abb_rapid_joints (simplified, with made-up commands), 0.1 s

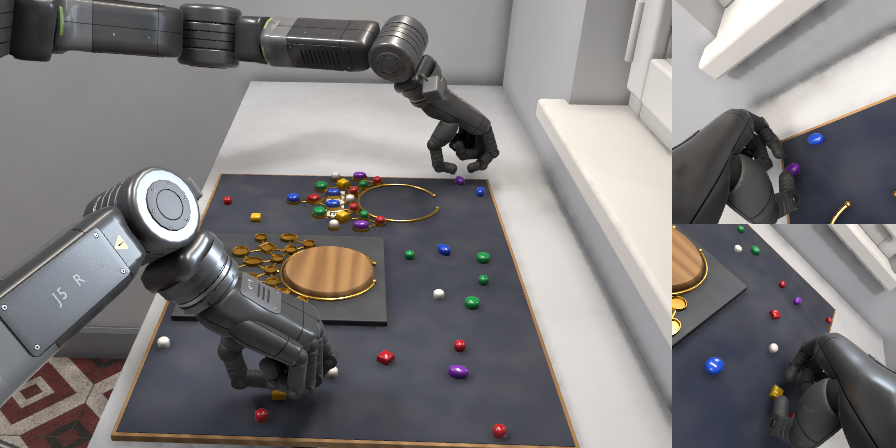R joints 77 53 -77 124 42 -78 67, 486 -173 18, 0 0 -100, 100 8 0, 7, tips 17 31 106, 18 63 108, 6 43 74, -9 40 66, -21 39 59. L joints 82 38 -68 64 49 -65 42, 709 318 22, 0 0 -100, -97 -25 0, 7, tips 18 -32 106, 18 -63 108, 6 -44 74, -10 -40 66, -22 -39 60. Torso joints 185. Base. Camera 556 -702 491, -3 88 -48, 100 4 1
T_ROB_R: MoveAbsJ [77.0,52.8,-76.6,124.2,42.4,-78.1,67.0], v10, fine, tool0;
T_ROB_R: g_MoveTo 7.0;
T_ROB_R: Set_thumb [17.4,30.9,106.2];
T_ROB_R: Set_index [17.9,62.8,107.7];
T_ROB_R: Set_middle [6.4,43.1,74.5];
T_ROB_R: Set_ring [-9.5,40.1,66.4];
T_ROB_R: Set_little [-21.0,38.7,59.2];
T_ROB_L: MoveAbsJ [82.2,37.5,-68.1,63.9,48.9,-65.1,42.0], v10, fine, tool0;
T_ROB_L: g_MoveTo 6.6;
T_ROB_L: Set_thumb [17.6,-31.6,106.4];
T_ROB_L: Set_index [18.1,-62.9,107.5];
T_ROB_L: Set_middle [6.2,-43.5,74.2];
T_ROB_L: Set_ring [-10.0,-39.8,66.0];
T_ROB_L: Set_little [-21.7,-38.9,59.8];
Set_torso [184.5];
Set_base [0.0,0.0,0.0];

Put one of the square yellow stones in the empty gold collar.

T_ROB_R: MoveAbsJ [75.6,52.4,-77.1,123.7,40.5,-78.0,68.3], v80, fine, tool0;
T_ROB_R: g_MoveTo 7.3;
T_ROB_R: Set_thumb [17.5,31.0,106.2];
T_ROB_R: Set_index [17.9,63.0,107.8];
T_ROB_R: Set_middle [5.6,43.2,74.2];
T_ROB_R: Set_ring [-9.6,40.5,66.3];
T_ROB_R: Set_little [-20.8,38.7,59.1];
T_ROB_L: g_MoveTo 6.7;
T_ROB_L: Set_thumb [17.6,-31.5,106.4];
T_ROB_L: Set_index [18.0,-63.1,107.6];
T_ROB_L: Set_middle [6.2,-43.4,73.6];
T_ROB_L: Set_ring [-10.1,-39.8,66.0];
T_ROB_L: Set_little [-21.5,-39.0,59.8];
Set_base [0.1,-0.1,0.0];
